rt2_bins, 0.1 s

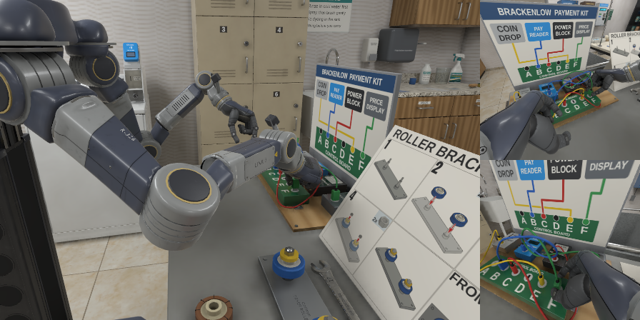R 611 -2 69, -2 59 -81, 100 7 3, 7, tips 15 30 124, 16 61 126, 7 44 66, -10 42 59, -21 41 53. L 503 183 143, -5 -57 -82, -100 8 0, 19, tips 16 -23 124, 15 -71 125, 7 -44 74, -10 -41 66, -21 -39 60. Base. Camera 305 -746 426, 18 92 -35, 98 -19 0

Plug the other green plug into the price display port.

0 128 128 129 128 129 125 255 128 128 128 128 128 128 128 128 128 128 128 128 128 128 128 128 128 128 128 128 128 204 128 128 128 128 128 128 128 128 128 128 128 128 128 128 128 128 128 128
